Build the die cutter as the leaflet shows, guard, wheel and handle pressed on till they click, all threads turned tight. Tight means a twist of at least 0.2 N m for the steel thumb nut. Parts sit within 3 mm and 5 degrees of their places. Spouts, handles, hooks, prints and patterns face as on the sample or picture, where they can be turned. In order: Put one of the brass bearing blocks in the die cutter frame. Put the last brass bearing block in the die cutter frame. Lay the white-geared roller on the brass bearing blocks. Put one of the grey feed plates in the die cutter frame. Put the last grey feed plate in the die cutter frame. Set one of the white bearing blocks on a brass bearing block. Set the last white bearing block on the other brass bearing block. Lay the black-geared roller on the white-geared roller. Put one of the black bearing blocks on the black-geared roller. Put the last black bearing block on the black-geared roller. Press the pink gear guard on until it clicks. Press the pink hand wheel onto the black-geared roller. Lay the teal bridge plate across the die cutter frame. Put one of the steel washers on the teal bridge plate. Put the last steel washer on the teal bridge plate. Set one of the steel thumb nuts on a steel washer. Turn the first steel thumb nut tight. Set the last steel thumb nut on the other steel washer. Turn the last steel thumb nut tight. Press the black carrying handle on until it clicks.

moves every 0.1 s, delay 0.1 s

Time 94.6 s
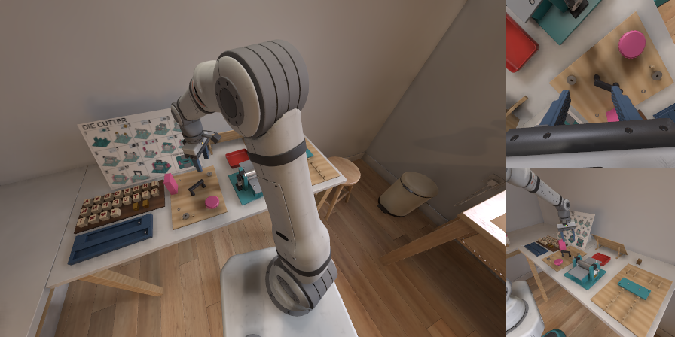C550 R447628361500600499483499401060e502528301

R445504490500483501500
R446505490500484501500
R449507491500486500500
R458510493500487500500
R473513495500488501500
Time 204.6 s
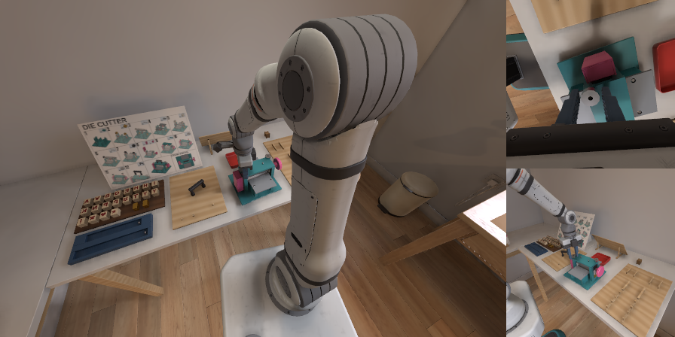C550 R495636355500600500461500592032e525519289

R500499500500442500500
R499499500500442500500
R500500500500442500500
R500500500499443500500
R500500500499443500500
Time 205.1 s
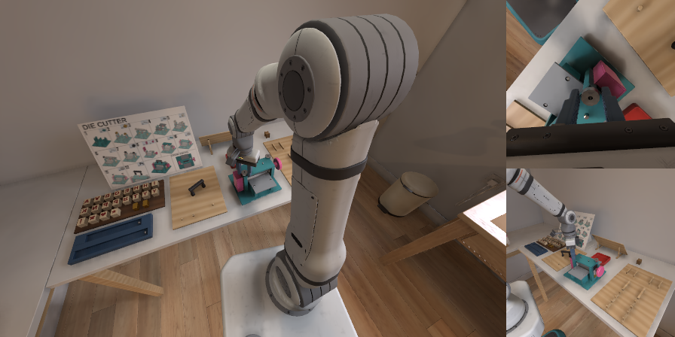C550 R495636355500600499400500502032e525519289

R500500500500442500500
R500500500500442501500
R500499500500442501500
R500500500500442500500
R500500500501442500500
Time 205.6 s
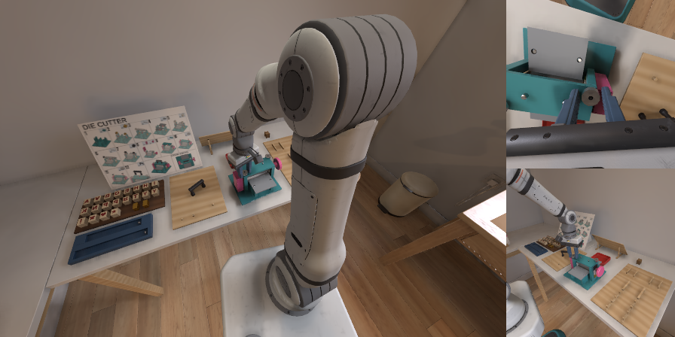C550 R495636355499600499439499421032e525519289

R500500500500442500500
R500499500500442500500
R500500500500442500500
R500500499500442500500
R500500499500442500500
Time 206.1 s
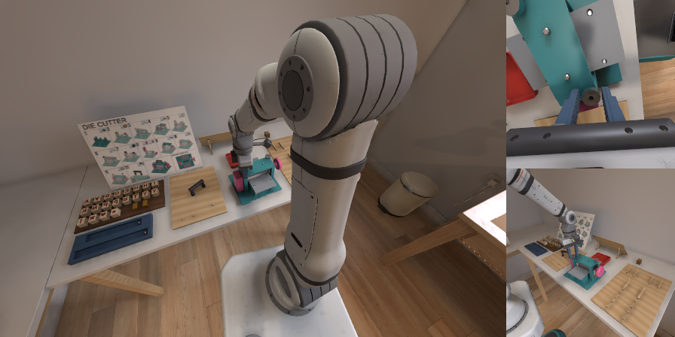C550 R495636355499600499538499408032e525519289

R500500500500442501500
R500500500500442501500
R500500500500446500500
R500499500501465500500
hold
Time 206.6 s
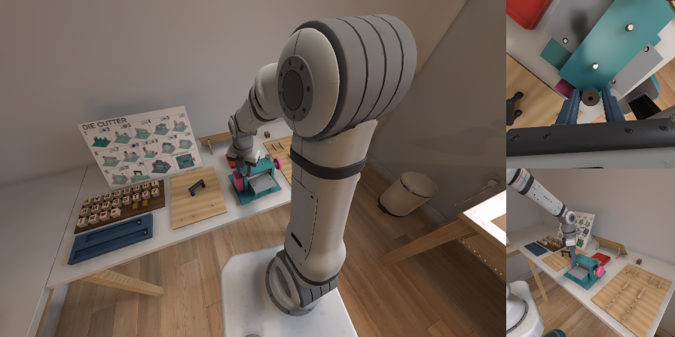C550 R495636355500600499598500482032e525519289

hold
hold
R500500500500500500468
hold
hold
hold
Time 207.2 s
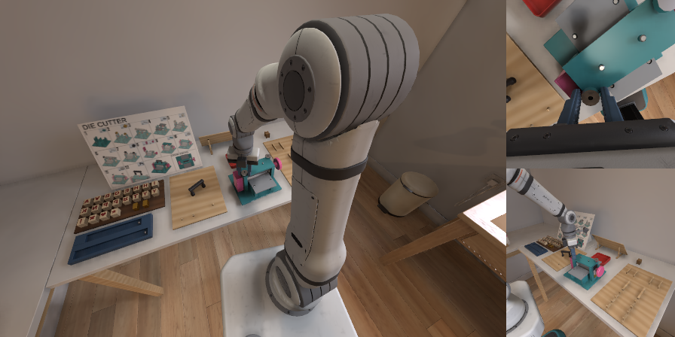C550 R495635355499600500599501487024e525519289

R500500500500504500500
R500500500500523500500
R500500500500544500500
R500500500500556500500
R500500500499558500500
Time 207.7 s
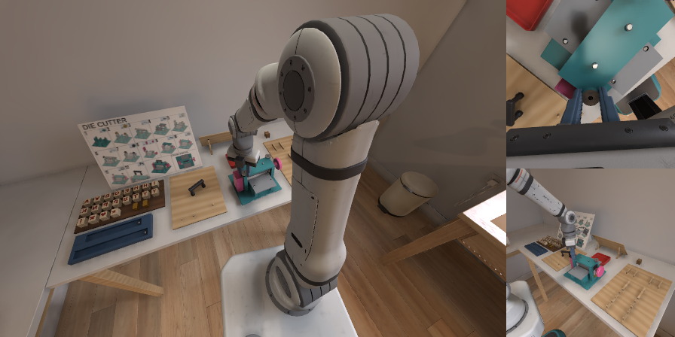C550 R495635355499600500585501447023e525519289

R500500500499558500500
R500500500500558500500
R500500500500558500500
R500500500500558500500
R500500500500558500500
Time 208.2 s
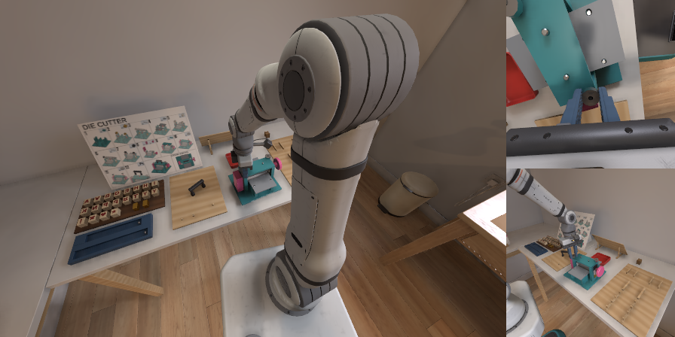C550 R495636355499600500497500400023e525519289

R500501500499558500500
R500501500499558500500
R500501500499558500500
R500501500499558500500
R501501500499558500500
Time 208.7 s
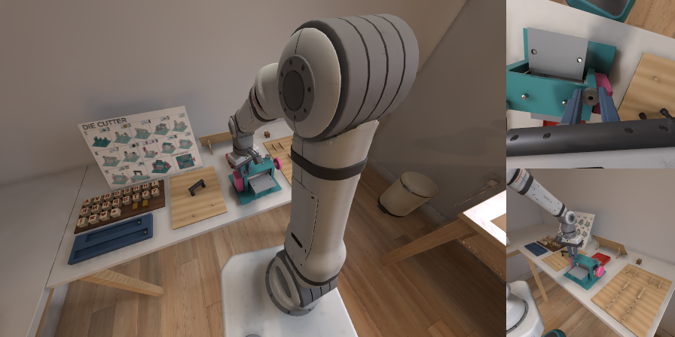C550 R495636355499600500412499453023e525519289

R501501500499558500500
R501501500500558500500
R501501500500558500500
R501501500500558500500
R501501500500558500500
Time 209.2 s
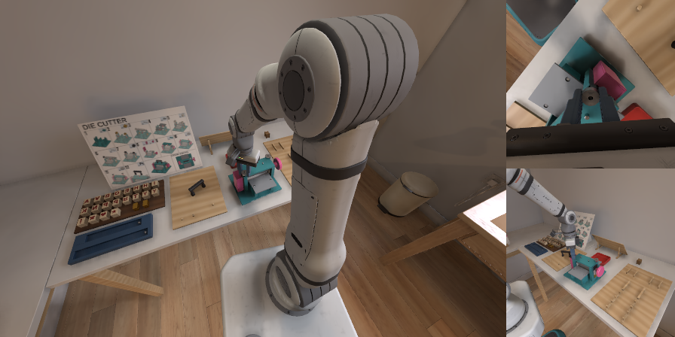C550 R495636355499600500421499561023e525519289

R501501500499558500500
R501501500499558500500
R501501500500558500500
R501501500500558499500
R501501500500558499500
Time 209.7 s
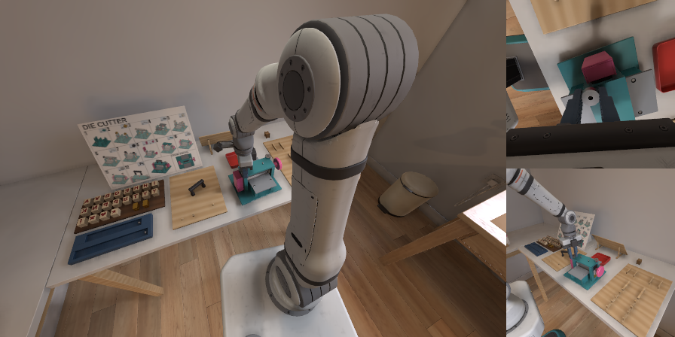C550 R495636355499600500503500600023e525519289

R501501500500558500500
R500501500499554500500
R500501500499535500500
R500501500500514500500
hold
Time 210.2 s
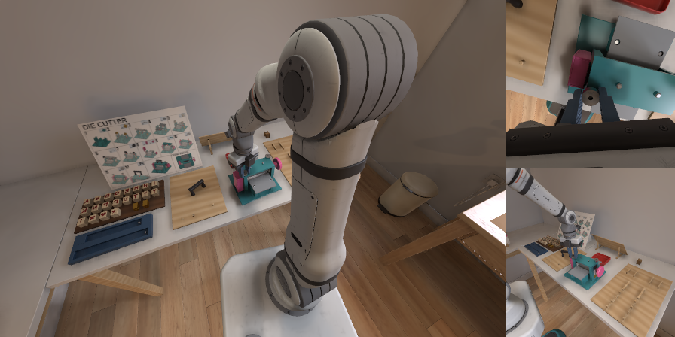C550 R495636355499600500576501565023e525519289

hold
R500501500500499500510
R500501500500499500509
hold
hold
R500499500500496500500
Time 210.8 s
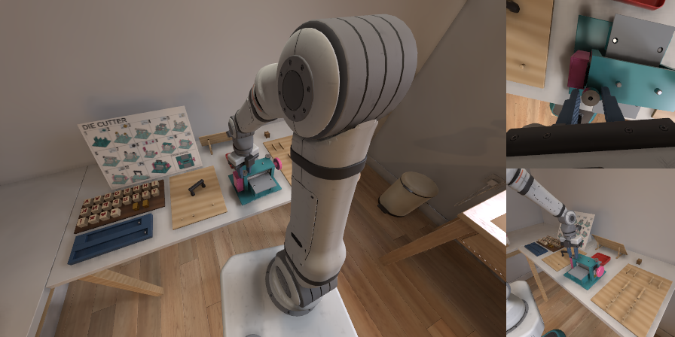C550 R495636355499600500576501565032e525519289

R501499500500477500500
R500500500500456500500
R500500500500444500500
R500500500500442500500
R500500500500442500500
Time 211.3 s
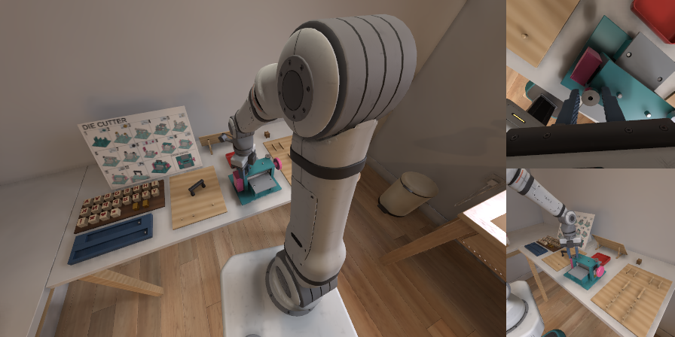C550 R495636355499600499523501597032e525519289

R500500500500442500500
R500500500500442500500
R500500500500442500500
R500500500500442500500
R500500500500442500500
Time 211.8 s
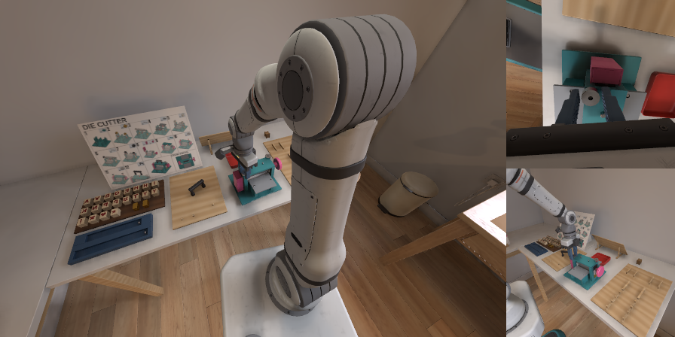C550 R495636355500600500427500568032e525519289

R500499500500442500500
R500499500500442500500
R500500500500443500500
R500500500499443500500
R500500500499442500500
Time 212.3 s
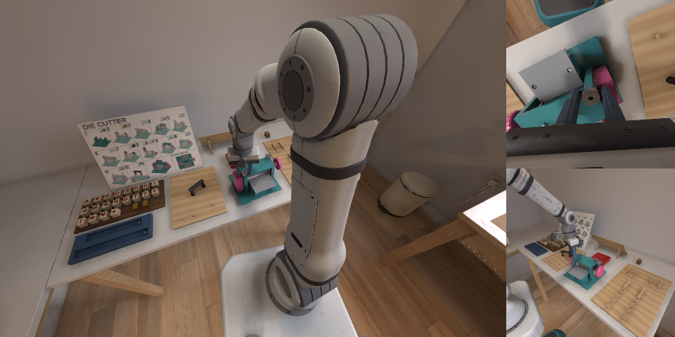C550 R495636355499600500404499472032e525519289

R500500500500442500500
R500500500500442501500
R500500499500442500500
R500500500500442500500
R500500500500442500500
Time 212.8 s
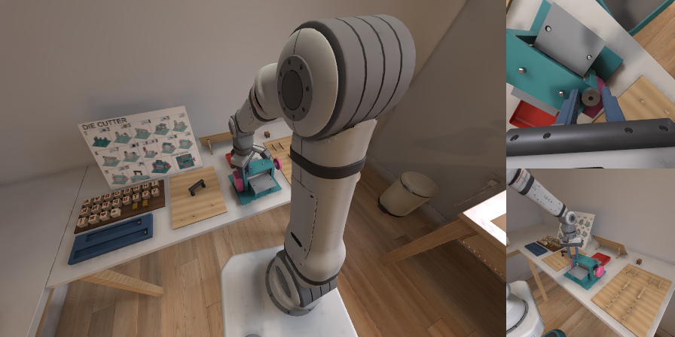C550 R495636355500600499477499403032e525519289

R500499500500442501500
R500500500500442501500
R500500500501442500500
R500500500501442500500
R500499499500442500500
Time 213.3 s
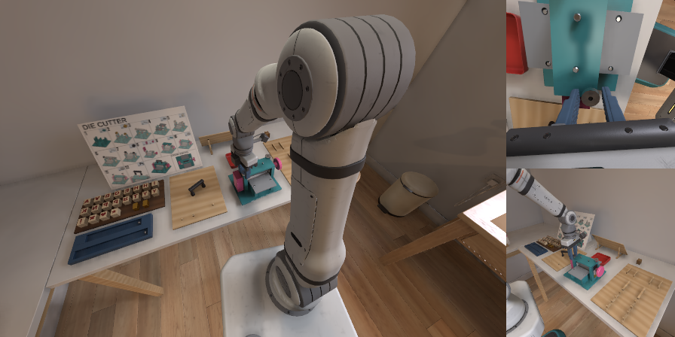C550 R495636355499600500573500431032e525519289

R500500499500446500500
R500500500500466500500
R500500500500487500500
hold
hold
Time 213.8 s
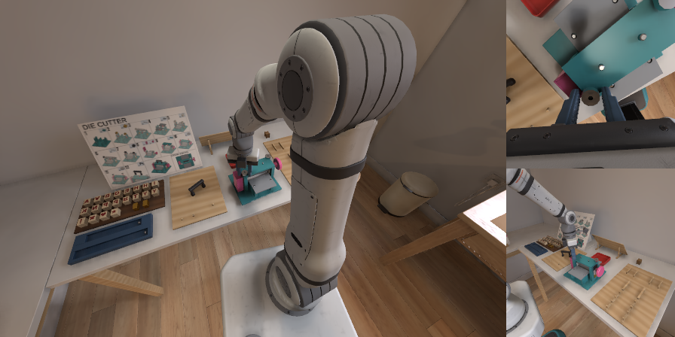C550 R495636355500600499599500486032e525519289

R500500500500500500468
hold
hold
hold
R500499500500504500500
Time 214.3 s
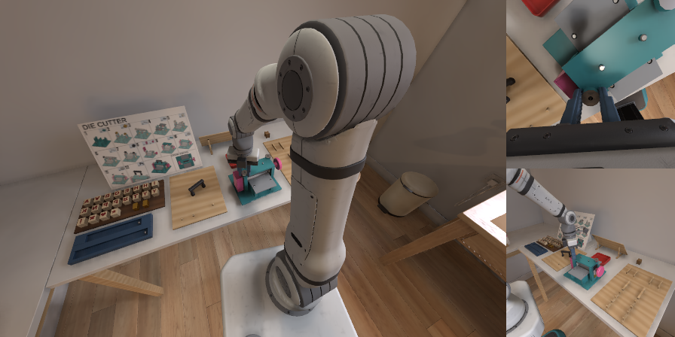C550 R495636355500600499599500486023e525519289

R500499500500523500500
R500499500500544500500
R500499500500554500500
R500499500500556500500
R500499500500557500500
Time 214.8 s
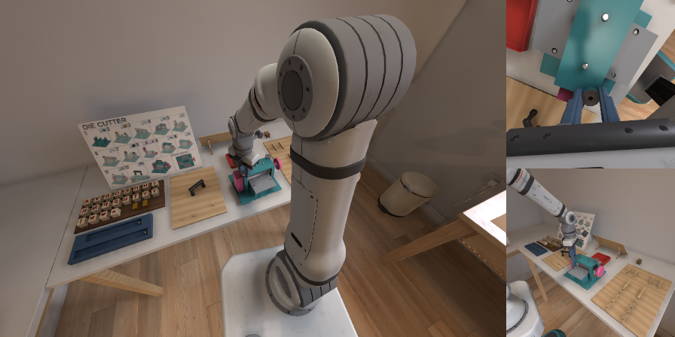C550 R495636355499600499557500418023e525519289

R500499500500557500500
R501499500500557500500
R501499500500557500500
R501499500500557500500
R501499500500557500500
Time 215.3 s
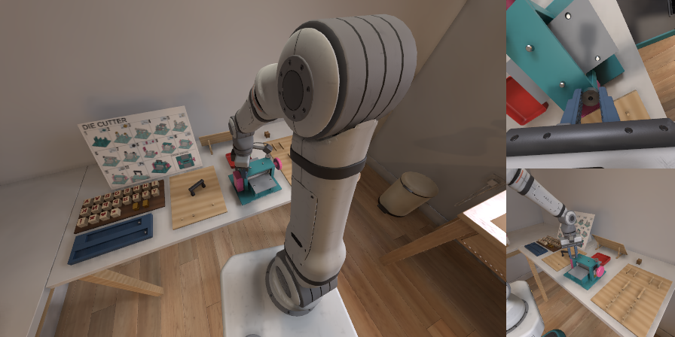C550 R495636355499600500459499409023e525519289

R501499500500557500500
R501499500500557500500
R501499500499556500500
R501499500499556500500
R501499500499557500500
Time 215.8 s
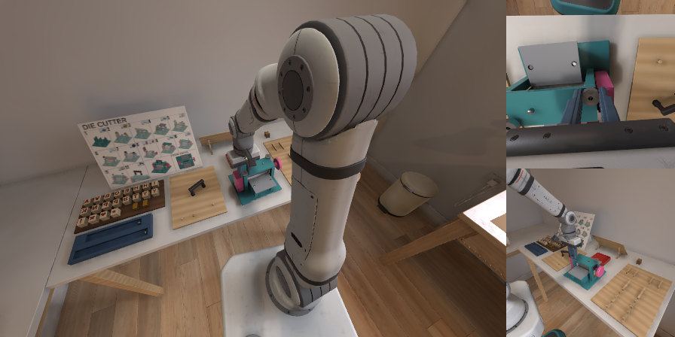C550 R495636355499600500403499477023e525519289

R501499500500557500500
R501499500500557500500
R501499500500557500500
R501499500499557500500
R501499500499557500500
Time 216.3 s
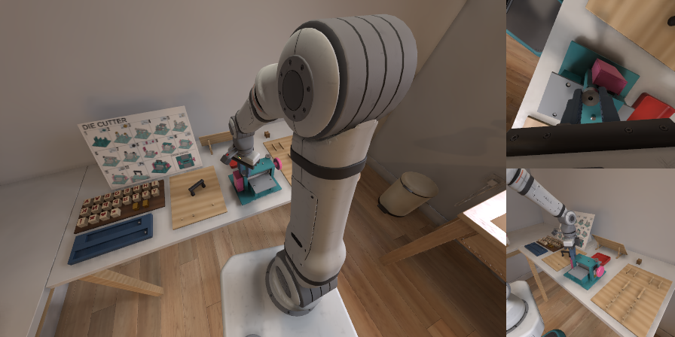C550 R495636355499600500430499571023e525519289

R501499500500557500500
R500499500500556499500
R500499500500556499500
R500499500500557500500
R500499500500558500500
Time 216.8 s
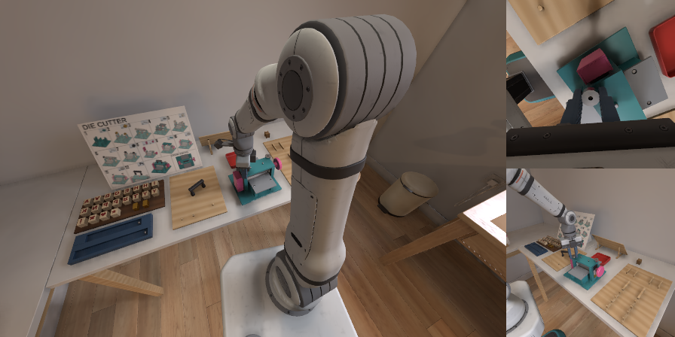C550 R495636355499600500533501594023e525519289

R500499500500555500500
R500499500500536500500
R500499500500515500500
hold
hold
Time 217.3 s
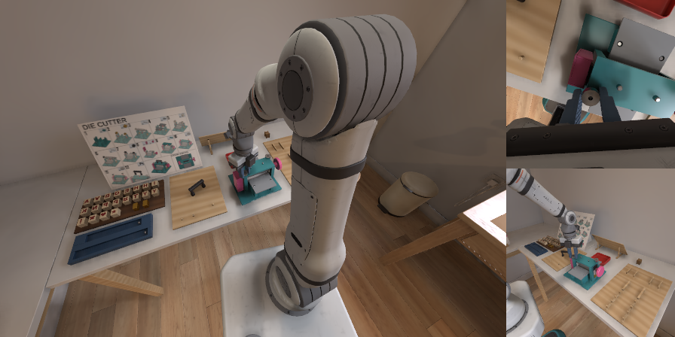C550 R495636355499600500568501573025e525519289

hold
hold
R500499500500501500500
R500498500
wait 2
R500498500500511500500
R500498500500520500500
R501498500500517500500
hold
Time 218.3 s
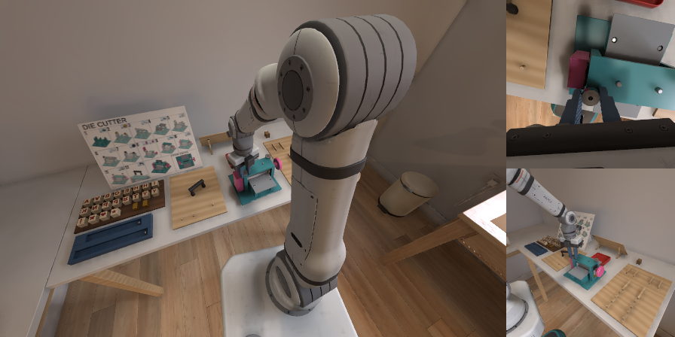C550 R495636355499600499581501559025e525519289

hold
hold
R500499500500500500510
hold
hold
hold
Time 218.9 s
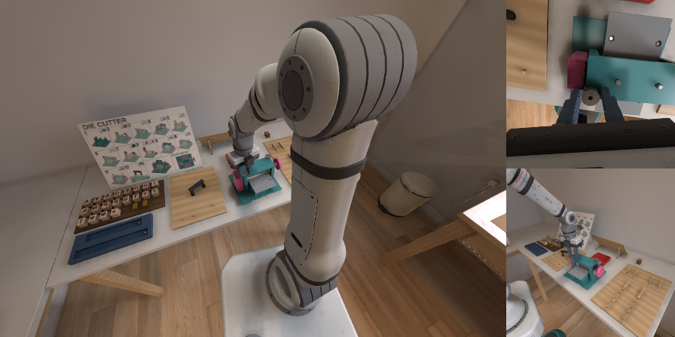C550 R495636355499600499581501558034e525519289

R500495500500499500500
R500487500500498500500
R499483500500493500500
R498485499500487500500
R494490499500482500500
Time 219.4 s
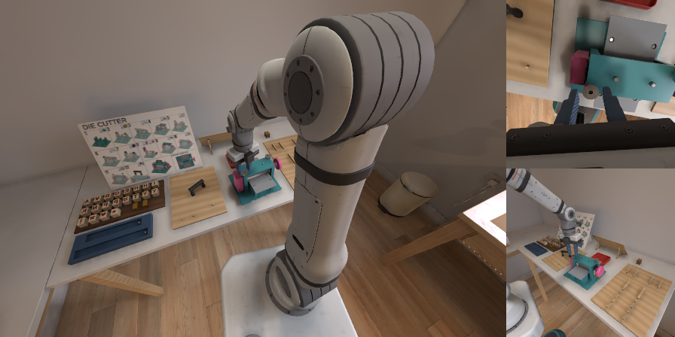C550 R495630355499600500575501566034e526518286

R490493500500480500500
R486496500500480500496
R482499500500481500500
R478502499500481500500
R474505500500481500500
